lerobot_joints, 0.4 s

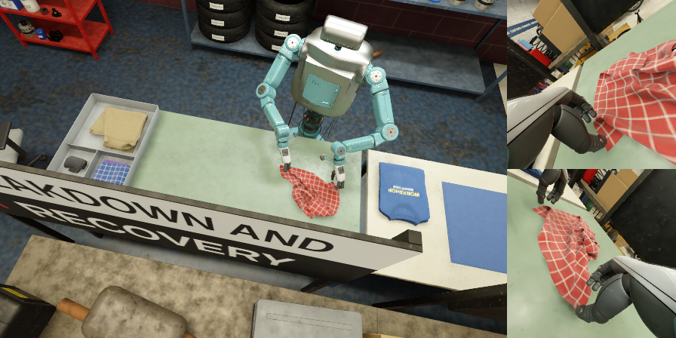R joints 54 12 -61 73 39 -54 12, 562 2 50, 3 2 -100, 77 63 3, 40, tips 15 19 124, 21 74 125, 4 74 125. L joints 53 43 -69 96 21 -90 99, 522 306 50, 2 2 -100, -67 -74 -3, 37, tips 15 -21 124, 21 -73 125, 4 -73 125. Torso joints 355. Base. Camera 1420 165 1585, -43 -18 -89, -47 88 5
{"right_j1.pos": 54.3, "right_j2.pos": 11.9, "right_j3.pos": -61.4, "right_j4.pos": 72.9, "right_j5.pos": 38.9, "right_j6.pos": -54.5, "right_j7.pos": 12.4, "right_grip.pos": 42, "right_thumb_x.pos": 15.1, "right_thumb_y.pos": 19.1, "right_thumb_z.pos": 124.4, "right_index_x.pos": 21.3, "right_index_y.pos": 74.3, "right_index_z.pos": 125.2, "right_middle_x.pos": 4.3, "right_middle_y.pos": 74.4, "right_middle_z.pos": 124.9, "left_j1.pos": 53.3, "left_j2.pos": 43.1, "left_j3.pos": -68.6, "left_j4.pos": 96.5, "left_j5.pos": 21.2, "left_j6.pos": -89.7, "left_j7.pos": 98.8, "left_grip.pos": 39, "left_thumb_x.pos": 15.3, "left_thumb_y.pos": -21.0, "left_thumb_z.pos": 124.4, "left_index_x.pos": 21.0, "left_index_y.pos": -73.3, "left_index_z.pos": 125.3, "left_middle_x.pos": 3.9, "left_middle_y.pos": -72.9, "left_middle_z.pos": 125.4, "t1.pos": 355.4, "forward.pos": 0.0, "left.pos": 0.0, "turn_left.pos": 0.0}

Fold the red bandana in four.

{"right_j1.pos": 53.7, "right_j2.pos": 11.2, "right_j3.pos": -61.6, "right_j4.pos": 70.6, "right_j5.pos": 39.0, "right_j6.pos": -52.9, "right_j7.pos": 11.5, "right_grip.pos": 42, "right_thumb_x.pos": 15.1, "right_thumb_y.pos": 19.5, "right_thumb_z.pos": 124.3, "right_index_x.pos": 21.3, "right_index_y.pos": 73.8, "right_index_z.pos": 125.3, "right_middle_x.pos": 4.3, "right_middle_y.pos": 74.1, "right_middle_z.pos": 124.9, "left_j1.pos": 51.6, "left_j2.pos": 41.7, "left_j3.pos": -69.4, "left_j4.pos": 96.0, "left_j5.pos": 19.3, "left_j6.pos": -89.4, "left_j7.pos": 100.6, "left_grip.pos": 38, "left_thumb_x.pos": 15.2, "left_thumb_y.pos": -21.2, "left_thumb_z.pos": 124.4, "left_index_x.pos": 21.0, "left_index_y.pos": -73.6, "left_index_z.pos": 125.3, "left_middle_x.pos": 3.8, "left_middle_y.pos": -72.9, "left_middle_z.pos": 125.4, "t1.pos": 355.3, "forward.pos": 0.1, "left.pos": 0.0, "turn_left.pos": 0.0}
